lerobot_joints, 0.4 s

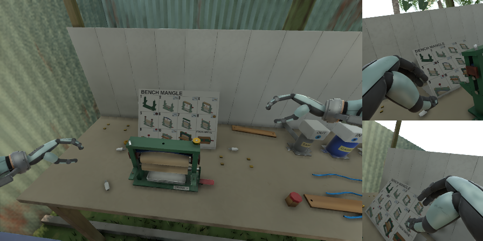R joints 21 62 21 104 126 -73 24, 479 -331 342, 23 70 -68, 83 22 51, 36, tips 12 15 105, 18 64 105, 3 64 105. L joints 8 72 -2 102 143 -42 -19, 482 330 199, 22 -70 -68, -83 23 -50, 31, tips 13 -18 104, 18 -61 105, 3 -61 105. Torso joints 274. Base. Camera 131 -5 578, 81 -7 -58, -8 -100 1
{"right_j1.pos": 21.5, "right_j2.pos": 61.7, "right_j3.pos": 20.5, "right_j4.pos": 104.4, "right_j5.pos": 125.7, "right_j6.pos": -73.1, "right_j7.pos": 24.2, "right_grip.pos": 45, "right_thumb_x.pos": 12.1, "right_thumb_y.pos": 15.0, "right_thumb_z.pos": 104.5, "right_index_x.pos": 17.6, "right_index_y.pos": 63.9, "right_index_z.pos": 105.1, "right_middle_x.pos": 3.2, "right_middle_y.pos": 64.1, "right_middle_z.pos": 104.9, "left_j1.pos": 7.7, "left_j2.pos": 71.8, "left_j3.pos": -2.1, "left_j4.pos": 101.8, "left_j5.pos": 142.9, "left_j6.pos": -41.7, "left_j7.pos": -19.1, "left_grip.pos": 38, "left_thumb_x.pos": 12.8, "left_thumb_y.pos": -17.9, "left_thumb_z.pos": 104.1, "left_index_x.pos": 17.9, "left_index_y.pos": -61.3, "left_index_z.pos": 104.9, "left_middle_x.pos": 3.1, "left_middle_y.pos": -61.0, "left_middle_z.pos": 105.2, "t1.pos": 273.5, "forward.pos": 0.0, "left.pos": 0.0, "turn_left.pos": 0.0}

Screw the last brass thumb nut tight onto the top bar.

{"right_j1.pos": 21.0, "right_j2.pos": 61.8, "right_j3.pos": 21.1, "right_j4.pos": 104.1, "right_j5.pos": 126.3, "right_j6.pos": -73.4, "right_j7.pos": 23.9, "right_grip.pos": 45, "right_thumb_x.pos": 11.7, "right_thumb_y.pos": 14.4, "right_thumb_z.pos": 104.3, "right_index_x.pos": 17.6, "right_index_y.pos": 64.0, "right_index_z.pos": 105.1, "right_middle_x.pos": 3.3, "right_middle_y.pos": 64.2, "right_middle_z.pos": 104.8, "left_j1.pos": 7.4, "left_j2.pos": 72.3, "left_j3.pos": -2.1, "left_j4.pos": 102.7, "left_j5.pos": 142.5, "left_j6.pos": -40.9, "left_j7.pos": -18.8, "left_grip.pos": 38, "left_thumb_x.pos": 13.0, "left_thumb_y.pos": -18.0, "left_thumb_z.pos": 104.1, "left_index_x.pos": 17.8, "left_index_y.pos": -60.5, "left_index_z.pos": 104.8, "left_middle_x.pos": 3.1, "left_middle_y.pos": -61.0, "left_middle_z.pos": 105.1, "t1.pos": 273.5, "forward.pos": 27.5, "left.pos": 87.9, "turn_left.pos": -8.5}
